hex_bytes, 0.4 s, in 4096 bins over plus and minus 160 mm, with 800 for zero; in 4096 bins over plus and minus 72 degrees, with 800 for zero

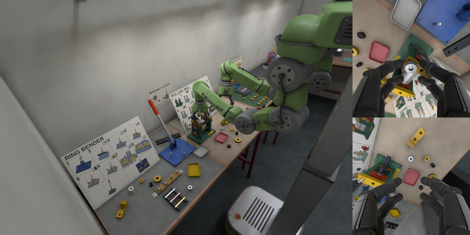R 268 640 983, -4 99 -15, 97 0 -26, 36, tips 18 -26 146, 18 26 147, -18 26 147, -18 -26 146. L 106 677 908, 4 99 16, -97 0 23, 30, tips 19 23 147, 18 -23 147, -18 -23 147, -18 23 147. Base. Camera 841, -4 58 82, 100 7 0

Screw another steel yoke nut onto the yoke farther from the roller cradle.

800800800800800800B6180080080080080080080080080080080080081E83C7F57348032C6C33800800800800800800800800800800800800800800800
